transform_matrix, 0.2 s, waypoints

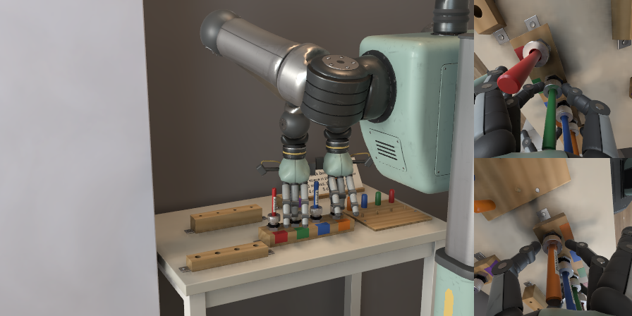R 477 -37 67, -3 0 -100, -95 32 3, 39, tips 0 -29 145, 23 102 129, 0 28 147, -23 102 129. L 481 92 66, -2 2 -100, 90 -42 -2, 24, tips 0 22 144, 23 -78 145, 0 -20 146, -23 -79 145. Base. Camera -890 857 647, 88 -39 -27, -41 -91 -2
right matrix: -0.320 -0.947 -0.027 0.477 -0.947 0.320 0.000 -0.037 0.009 0.025 -1.000 0.067; gripper: 0.039; thumb: 0.000 -0.029 0.145; index: 0.023 0.102 0.129; middle: 0.000 0.028 0.147; ring: -0.023 0.102 0.129
left matrix: 0.425 0.905 -0.020 0.481 0.905 -0.425 0.017 0.092 0.007 -0.025 -1.000 0.066; gripper: 0.024; thumb: 0.000 0.022 0.144; index: 0.023 -0.078 0.145; middle: 0.000 -0.020 0.146; ring: -0.023 -0.079 0.145
base: 0.000 0.000 0.000

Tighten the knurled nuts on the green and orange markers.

right matrix: -0.073 -0.997 -0.027 0.477 -0.997 0.074 -0.007 -0.037 0.009 0.026 -1.000 0.067; ring: -0.023 0.103 0.129
left matrix: 0.435 0.900 -0.022 0.478 0.900 -0.435 0.013 0.088 0.002 -0.026 -1.000 0.067; index: 0.023 -0.077 0.145
base: 0.000 0.000 -0.001
